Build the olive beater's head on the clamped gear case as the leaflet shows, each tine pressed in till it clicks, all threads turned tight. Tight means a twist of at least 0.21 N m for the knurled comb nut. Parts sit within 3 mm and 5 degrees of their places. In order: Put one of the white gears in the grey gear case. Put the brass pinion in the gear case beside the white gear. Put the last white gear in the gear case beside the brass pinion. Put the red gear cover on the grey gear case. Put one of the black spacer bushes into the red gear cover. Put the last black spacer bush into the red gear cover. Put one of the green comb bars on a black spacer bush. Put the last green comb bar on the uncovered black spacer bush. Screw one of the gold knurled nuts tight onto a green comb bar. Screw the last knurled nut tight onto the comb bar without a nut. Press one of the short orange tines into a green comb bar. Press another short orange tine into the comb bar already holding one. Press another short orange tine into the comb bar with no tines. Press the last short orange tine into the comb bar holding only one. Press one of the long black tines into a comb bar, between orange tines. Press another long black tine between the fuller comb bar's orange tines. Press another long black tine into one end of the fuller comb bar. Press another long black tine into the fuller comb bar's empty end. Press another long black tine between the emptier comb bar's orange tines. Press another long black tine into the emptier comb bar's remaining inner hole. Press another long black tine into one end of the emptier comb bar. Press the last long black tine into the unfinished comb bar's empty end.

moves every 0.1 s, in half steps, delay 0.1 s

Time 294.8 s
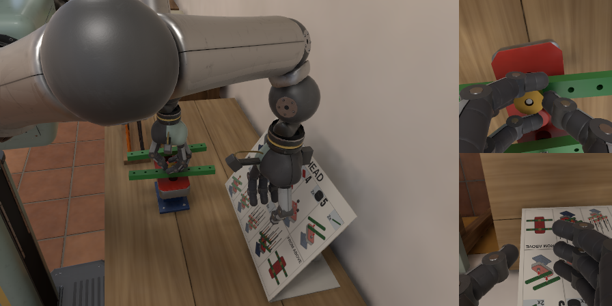C536 R529614365500600500470500595034t500474645i523525647m500526647r477525647e479524314 L471644430499600501400499498023t500515645i523502639m500475647r477502640e453512474

L505498504501498498500t500498499i500498500m500498500r500498500
L503498503501494498500t500497498i500498500m500498500r500498500
L503498503500492500500t500500498i500495501m500495500r500495501
L501498503500492500500t500505498i500483504m500493499r500483504
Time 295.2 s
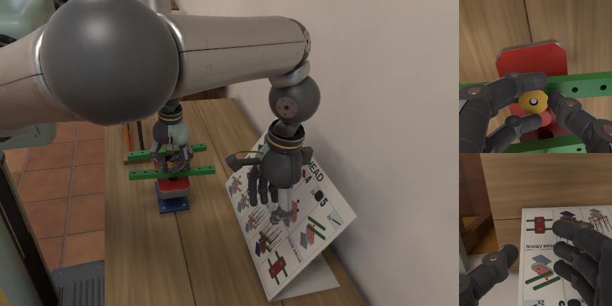C536 R529614365500600500470500595034t500474645i523525647m500526647r477525647e479524314 L472644430500600501400500497029t500520646i523501639m500473647r477500639e453512474

L500498504500470500500t500507499i500479506r500480506
L498498504500428500500t500506499i500481505m500498499r500481505
L497500501500396500500t500505500i500487504m500501500r500487504
L495500502501386498500t500501500m500502500e514524526
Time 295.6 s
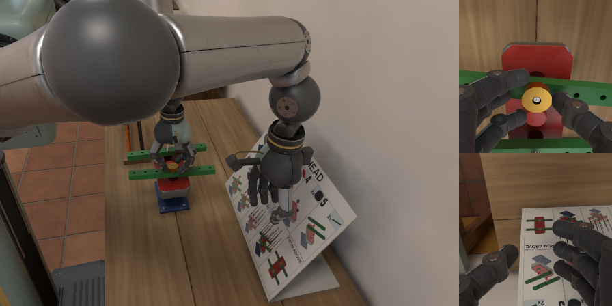C536 R529614365500600500470500595034t500474645i523525647m500526647r477525647e479524314 L473643430499600500405499469041t500526644i523482645m500467647r477483645e454513477

L497500503501384498500m500503500
L497498501500384500500i500498500m500503500r500498500
L497498501500382500500m500504500e511526523
L497500501500384500500i500499500
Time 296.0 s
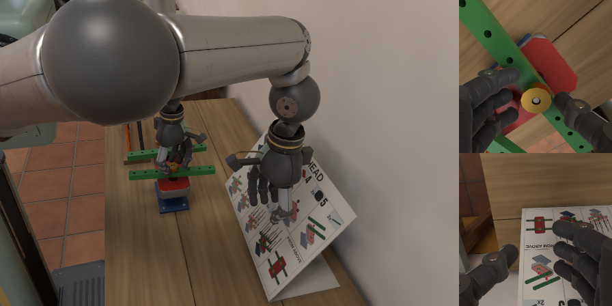C536 R529614365500600500470500595034t500474645i523525647m500526647r477525647e479524313 L473644430499600500462500407040t500527644i523476647m500470647r477476647e457519483

L497500501501384498500m500503500
L497500501501382498500m500503500
L497498501500406500500e507522514
L497498501500452500500
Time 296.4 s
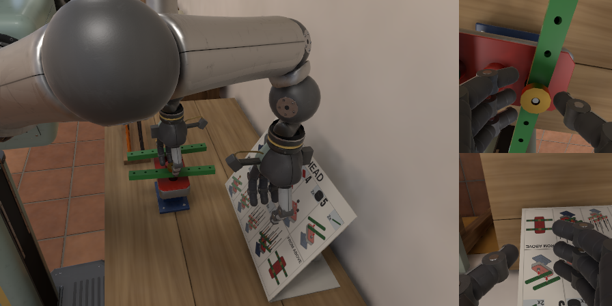C536 R529614365500600500470500595034t500474645i523525647m500526647r477525647e479524313 L473644430500600500547500412036t500527644i523475646m500474647r477475646e459525488

hold
hold
L497498501500500500500
hold
